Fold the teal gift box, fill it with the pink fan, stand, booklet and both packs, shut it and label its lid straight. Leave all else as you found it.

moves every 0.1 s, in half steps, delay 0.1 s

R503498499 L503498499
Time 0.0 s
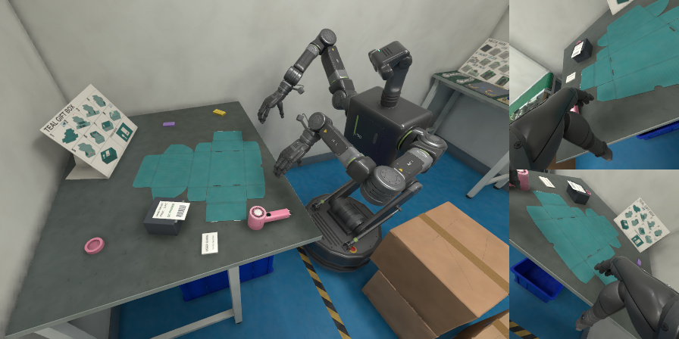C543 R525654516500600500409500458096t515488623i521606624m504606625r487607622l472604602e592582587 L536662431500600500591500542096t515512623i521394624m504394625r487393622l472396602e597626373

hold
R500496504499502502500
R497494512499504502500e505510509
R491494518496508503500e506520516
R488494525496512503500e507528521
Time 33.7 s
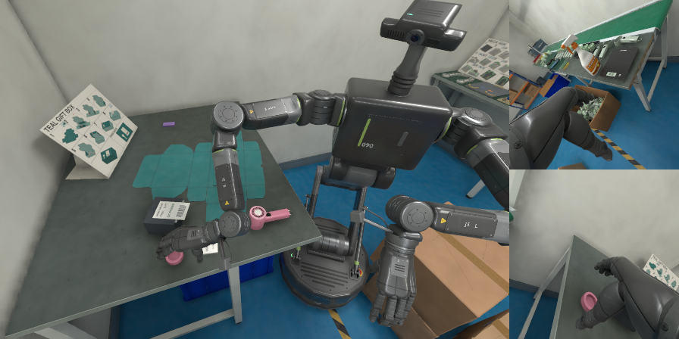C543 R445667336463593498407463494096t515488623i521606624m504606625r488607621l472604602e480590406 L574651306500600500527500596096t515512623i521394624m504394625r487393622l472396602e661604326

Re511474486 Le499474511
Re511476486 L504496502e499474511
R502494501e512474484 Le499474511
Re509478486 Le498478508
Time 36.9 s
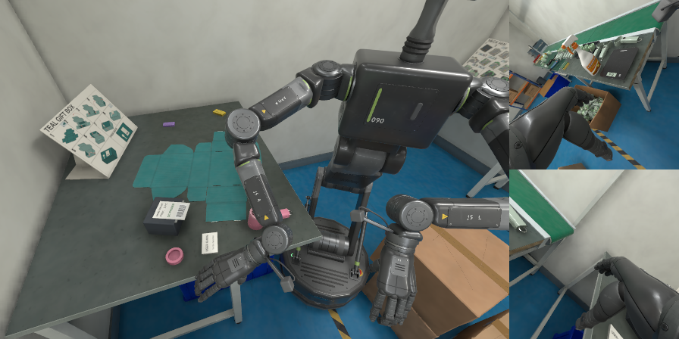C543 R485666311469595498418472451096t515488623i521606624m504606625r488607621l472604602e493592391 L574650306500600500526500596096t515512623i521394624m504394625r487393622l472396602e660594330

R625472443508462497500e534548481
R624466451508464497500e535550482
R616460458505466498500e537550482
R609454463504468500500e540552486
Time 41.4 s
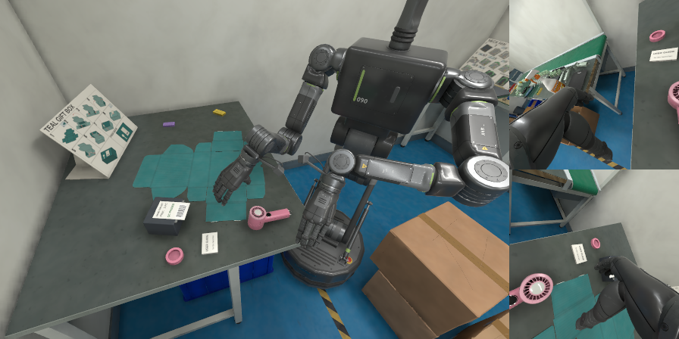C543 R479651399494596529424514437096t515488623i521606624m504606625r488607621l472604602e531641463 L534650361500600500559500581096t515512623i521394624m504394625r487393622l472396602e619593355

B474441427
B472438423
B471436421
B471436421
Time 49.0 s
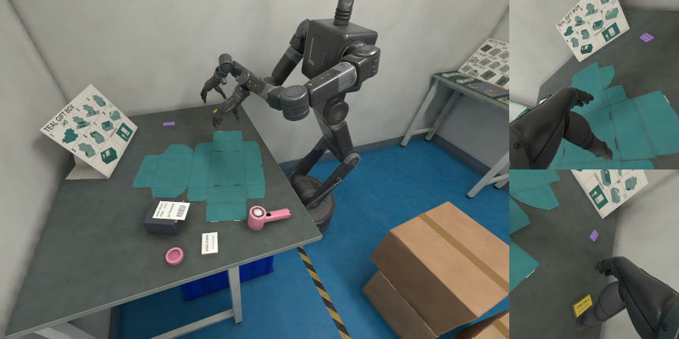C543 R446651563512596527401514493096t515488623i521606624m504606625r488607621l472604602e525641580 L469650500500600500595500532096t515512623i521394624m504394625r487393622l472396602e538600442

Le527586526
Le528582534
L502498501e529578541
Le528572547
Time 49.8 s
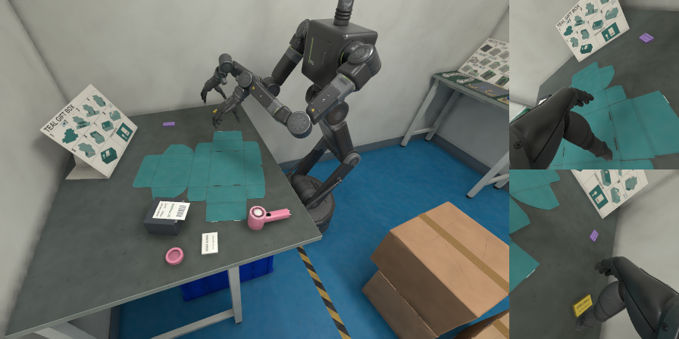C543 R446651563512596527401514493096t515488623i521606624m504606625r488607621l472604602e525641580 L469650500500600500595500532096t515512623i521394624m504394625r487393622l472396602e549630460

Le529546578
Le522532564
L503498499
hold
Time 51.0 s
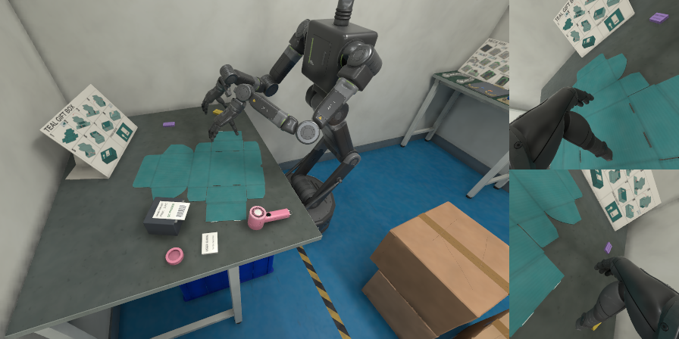C543 R450661538508595529403514481096t515488623i521606624m504606625r487607621l472604602e519637583 L467656471505600493598496522096t515512623i521394624m504394625r488393622l472396602e557631449

R522556404498486499500e489488468 L492524365490516493500
R518566426498490499500e506500461 L491524362489514495500
R512576457 L491524362489514495500
R505576485499498502500 L492526363489514495500
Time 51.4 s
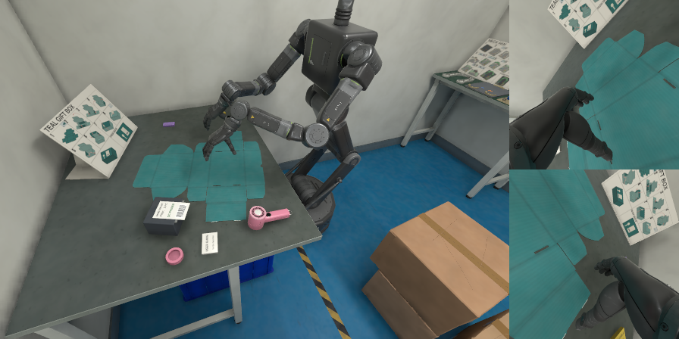C543 R454674520506595529405515473096t515488623i521606624m504606625r487607621l472604602e519636577 L465661443509598485599493511096t515512623i521394624m504394625r488393622l472396602e560626438

R502558501 L490524364490514493500
R501534503 L491526367490514493500
R501518503 L491534380489512495500
R502516501 L493550399491510496500
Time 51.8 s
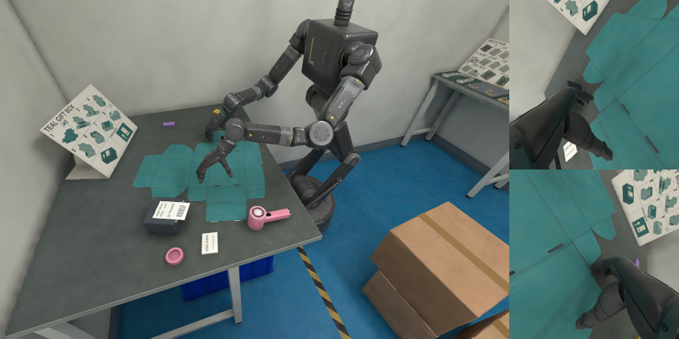C543 R454684519506596529405514472096t515488623i521606624m504606625r487607621l472604602e521638577 L463667415512597478599488502096t515512623i521394624m504394625r487393622l472396602e557618432

R502508501 L496568445494508499500
Ri500498501 L499578479
Ri501498501 L501562503
Ri502498501 L500534504
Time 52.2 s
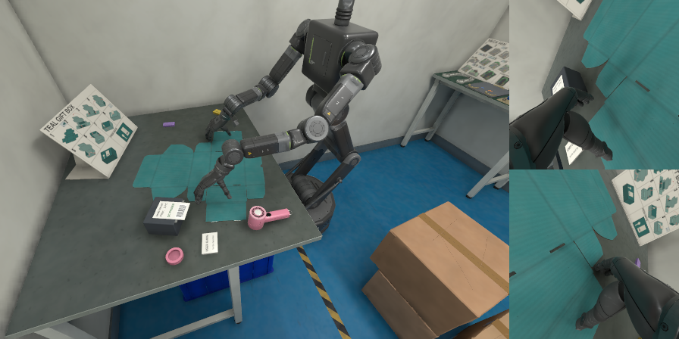C543 R454685519504596529405513472096t515488623i520605624m504606625r487607621l472604602e521638577 L462681403513596474599486498096t515512623i521394624m504394625r488393622l472396602e553617436

Ri502501500 L500518504
L501516503
R503504504i502502499
hold
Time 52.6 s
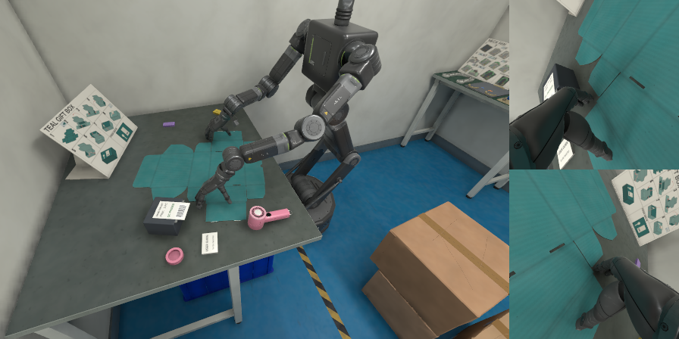C543 R454685519504596529405513472096t515488623i520605625m504606625r487607621l472604602e522638577 L462686403512596474599487498096t515512623i521394624m504394625r488393622l472396602e551617438

Ri503502499
hold
Ri503504499
hold
hold
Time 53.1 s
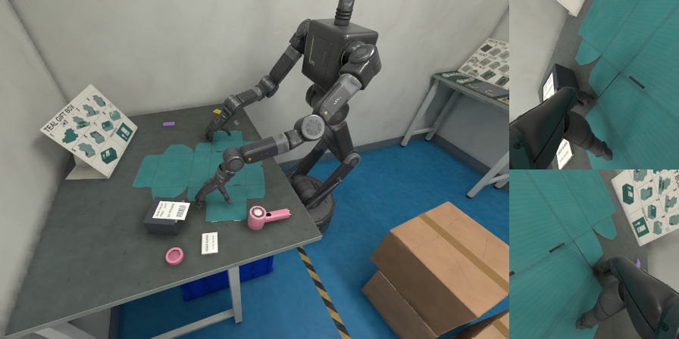C543 R454685519504596529405512472096t515488623i521605625m504606625r487607621l472604602e521638577 L462686404512596474599487498096t515512623i521394624m504394625r488393622l472396602e552617438

Ri502504499 L501500503
hold
hold
Li501500500
hold
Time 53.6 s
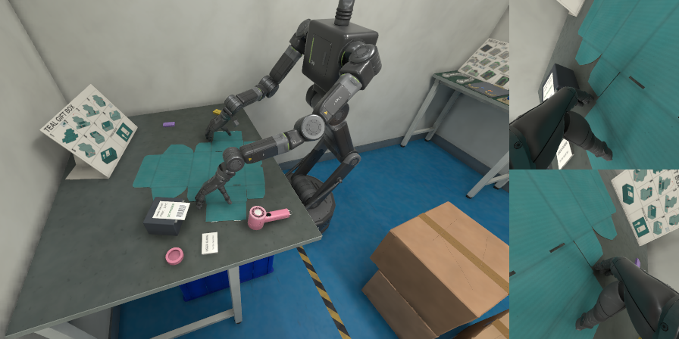C543 R454686519504596529405512472096t515488623i521606624m504606625r487607621l472604602e522638577 L462686404512596474599488498096t515512623i521394624m504394625r488393622l472396602e551617438

Li501499500
hold
Ri503502499
hold
Ri503501499
R504502500i502499501 L504500506i502499500
R511502496i502498501 L508498511
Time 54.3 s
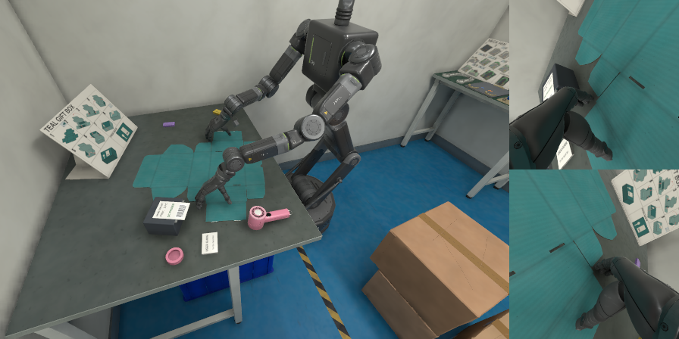C543 R454685519504596528405512472096t515488623i521607623m504606625r487607621l472604602e522638577 L462686404512596474599488498096t515512623i521395624m504394625r488393622l472396602e552617438

R513500495500498496500i502496502 L515498514
R515500501i502496501 L520498514
R514500511501496498500i502495501 L524498516
R515500519501494498500i501495501 L528498520501500498500i500502501
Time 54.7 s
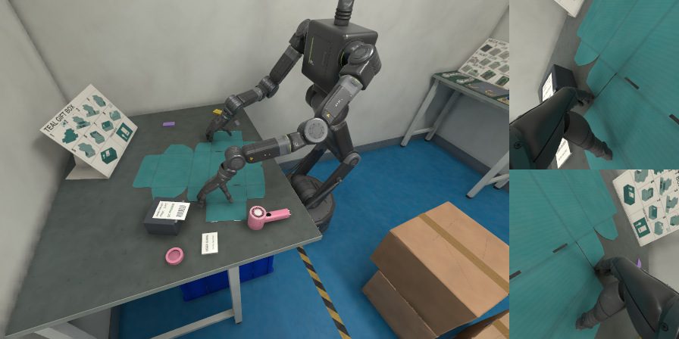C543 R456685519505596528405513472096t515488623i522605624m504607625r487607621l472604602e523639577 L464686406512596473599487498096t515512623i522392623m504394625r488393622l472396602e557621435

R517502528501492498500 L534498525
R518502535501490498500i500500499 L541498531i500503501
R521502539501490498500i500502499 L544498532i501503501
R522502542502490496500i499503499 L546498533i501503501
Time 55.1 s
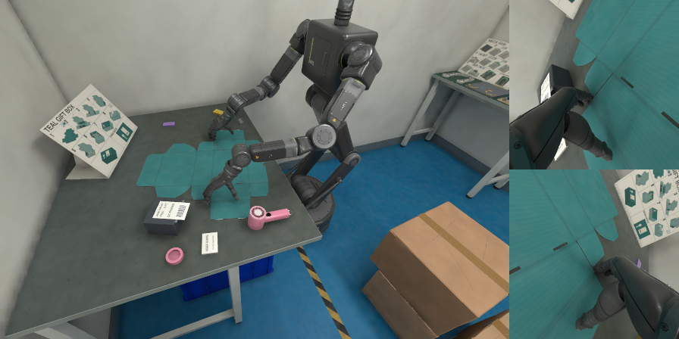C543 R459685523502596529407512466096t515488623i522602626m504606625r487607621l472604602e525641585 L471686411512596474599487498096t515512623i521393624m504394625r488393622l472396602e567627433

R522502542502490496500 L547500536501502498500i501502501
R521502539501488498500i499503499 L547502536
R519502538501490498500i500502499 L547502536e545512486
R519500538501490498500i500502499 L548502534i503502501
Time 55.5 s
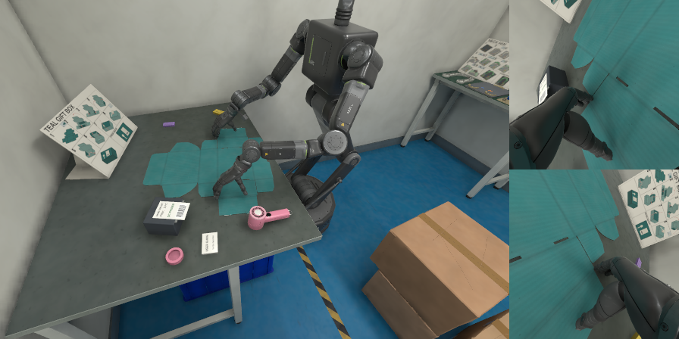C543 R462686530500596529410513459096t515488623i521605624m504606625r487607621l472604602e528643594 L480685417511596474599488498096t515512623i520393624m503394625r488393622l472396602e577630430

R519500538501490498500 L547502536
R520500536501490498500 L547502536i502504502
R520500536501490498500 L547502536
R520500536501490498500i500503499 L549502537501504498500i502505502
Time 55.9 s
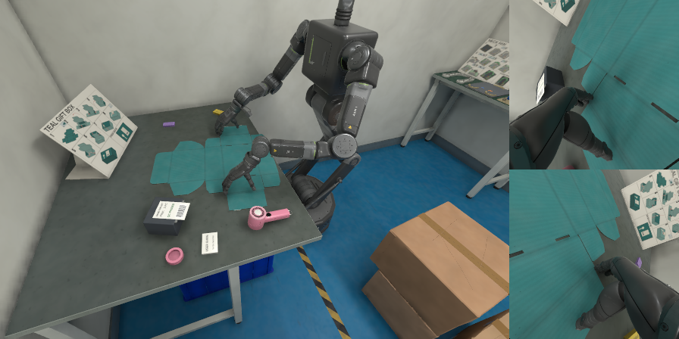C543 R466685537498596529413513453096t515488623i521605624m504606625r487607621l472604602e530643602 L489685424511596474599488498096t515512623i521392623m503394625r488393622l472396602e586632429

R520500536501492498500 L547502536i502506502m501499500
R521500535501492498500 L547502536m502499500
R522500533501492498500 L547502536i501507503
R522500533501494498500i501499500 L549504537
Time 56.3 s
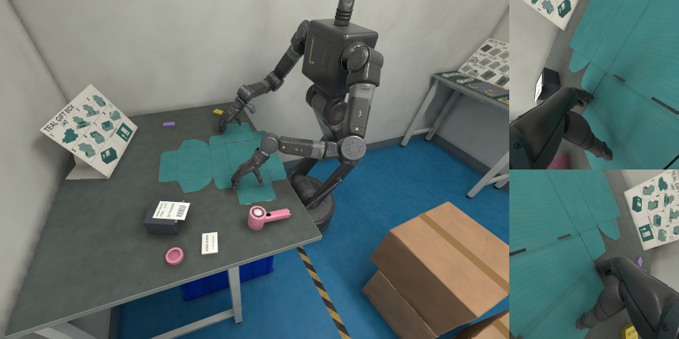C543 R470685544497596529416513447096t515488623i521608623m504607625r487607621l472604602e533643611 L498685431510596473599489497096t515512623i521393624m504393625r488393622l472396602e595634428

R522500533501494498500i501498501 L549504537500500496500m499500500
R520500532501494498500e510488540 L548504539500498496500i502505502
R520500532500494500500i500498500m500499500 L548504539500496496500
R520500532500494500500i500498501 L549504541502494496500
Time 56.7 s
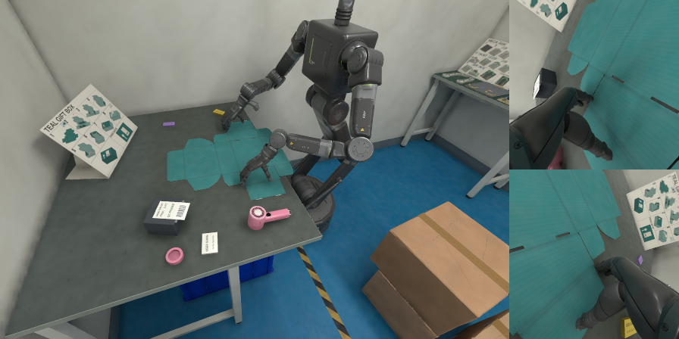C543 R474685550496596529419513443096t515488623i521608623m504607625r487607621l472604602e536641619 L507685438511596473599488498096t515512623i520395625m504393625r488393622l472396602e602635429

R519500529501494498500i500497501 L544504537502494496500
R516500523501496498500i500495502 L537504529
R510500516i500496501 L524504518500498496500
Ri500495501 L513504511i503504501
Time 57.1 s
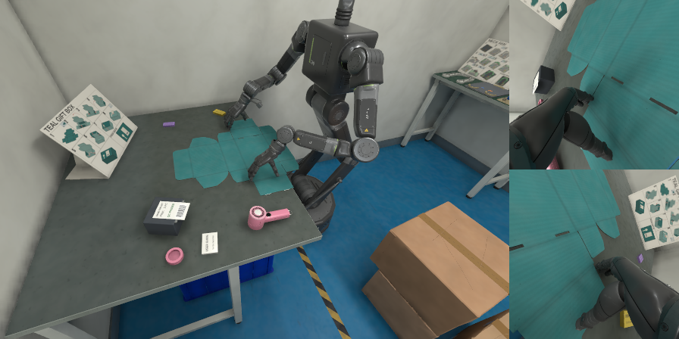C543 R477685555495596528421513441096t515488623i521608623m504606625r487607621l472604602e539639624 L515685444512596474599488502096t515512623i521395624m504393625r488393622l472396602e607636430

R498496504i500496501 L503500504
R496486503503498499500i500494502 L500490500
R496470503i500494502 L499474497
R497450501500500500500i500499501 L497452496
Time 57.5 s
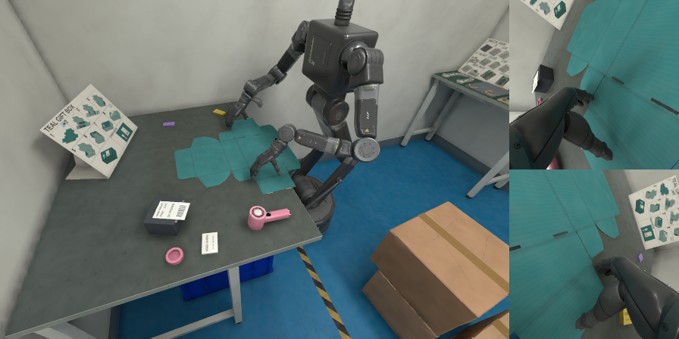C543 R477684556495596529421514440096t515488623i521602625m504606625r487607621l472604602e538638625 L516684445513596474599487502096t515512623i523397625m504393625r488393622l472396602e607636430

R498450499i500503499 L499450497i499497500
R498470499i500505499 L500468500i498496499
R500490500 Li498496499
L498498499
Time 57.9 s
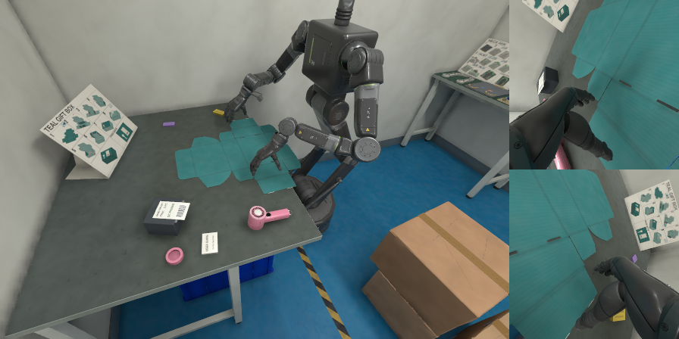C543 R477677556495596529421514440096t515488623i521604625m504606625r487607621l472604602e536637625 L516677445514596474599486502096t515512623i522395624m504393625r488393622l472396602e605634428

hold
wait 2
R499500502
R497500501 L497500501
hold
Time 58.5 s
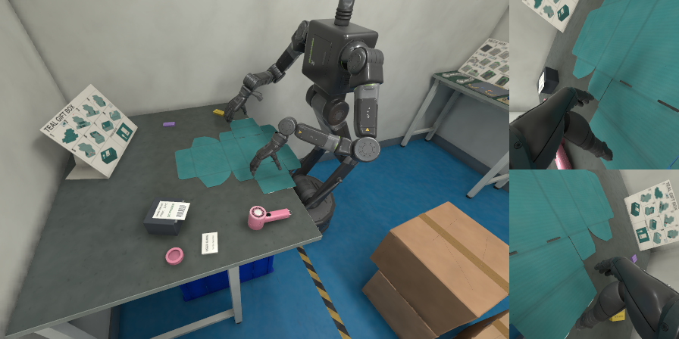C543 R477676556495596529421514440096t515488623i521606624m504606625r487607621l472604602e536637625 L516677444514596474599486502096t515512623i521394624m504393625r488393622l472396602e605635428

hold
hold
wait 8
B497504501
B491513503
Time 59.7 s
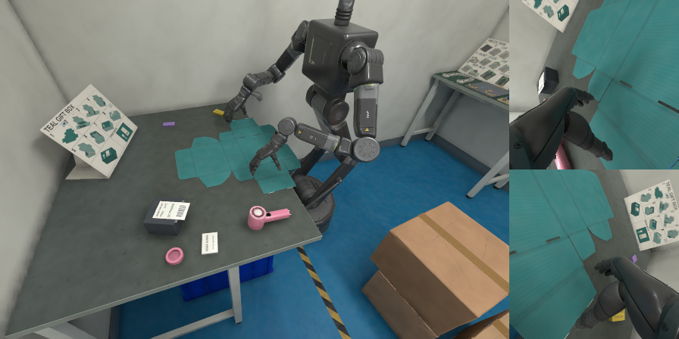C543 R477677556495596529421514440096t515488623i521606624m504606625r487607621l472604602e536637625 L515677445514596474599486502096t515512623i521394624m504393625r488393622l472396602e605635428

R503498499 B486521506
L507498495 B486521506
hold
hold
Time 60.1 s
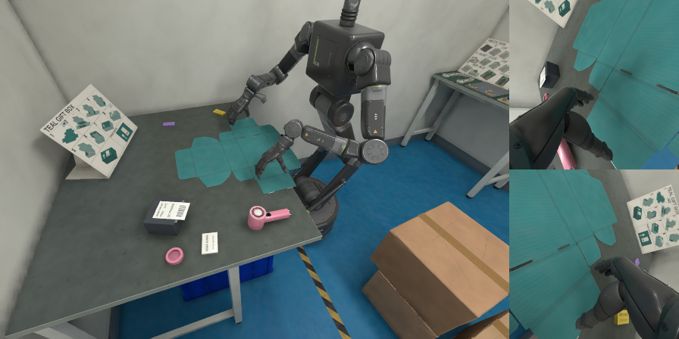C543 R484676549494596529422514439096t515488623i521606624m504606625r487607621l472604602e542637619 L524677437514596475599487503096t515512623i521394624m504393625r487393622l472396602e614635423

hold
L488498512498500499500
hold
hold
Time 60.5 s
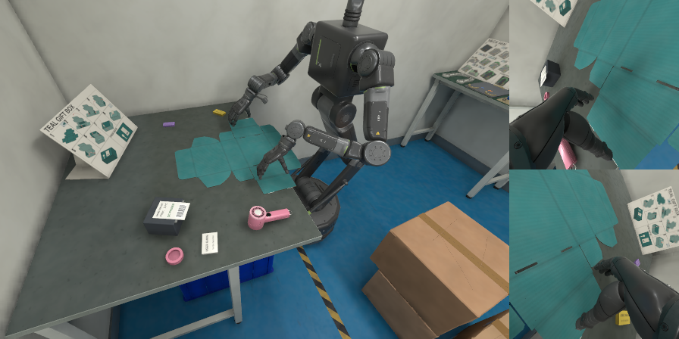C543 R482677550495596529422514439096t515488623i521606624m504606625r487607621l472604602e541637619 L522677439514596474599486503096t515512623i521394624m504393625r488393622l472396602e613635423

hold
hold
hold
hold
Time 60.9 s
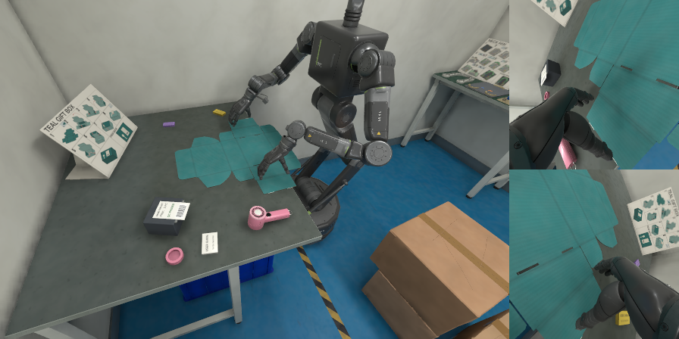C543 R484677549495596529422514439096t515488623i521606624m504606625r487607621l472604602e542637619 L524677438514596474599487504096t515512623i521394624m504393625r488393622l472396602e613635423

hold
hold
hold
Re511510492
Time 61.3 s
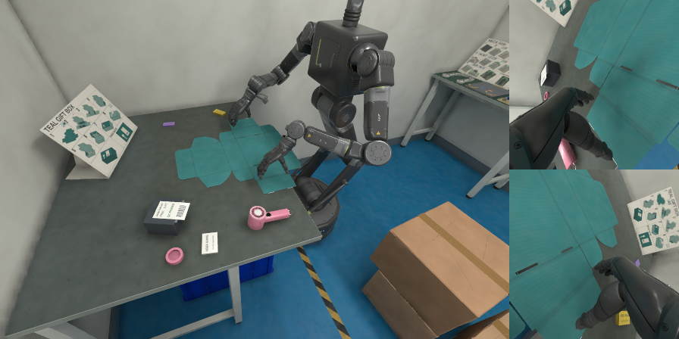C543 R483677549495596529422514439096t515488623i521606624m504606625r487607621l472604602e542637619 L524677438514596474599487504096t515512623i521394624m504393625r488393622l472396602e613635423

Re531528473
Re548544456
Re555546446
Re553542441
